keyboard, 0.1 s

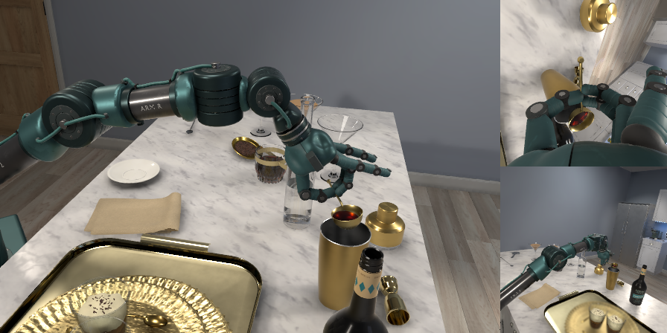R 181 443 746, 58 81 1, 80 -58 12, 0, tips 0 -10 129, 35 94 136, 12 5 131, -12 4 130, -35 95 136. Camera 645, 1 46 89, 100 -3 0

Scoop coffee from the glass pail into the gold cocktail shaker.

-
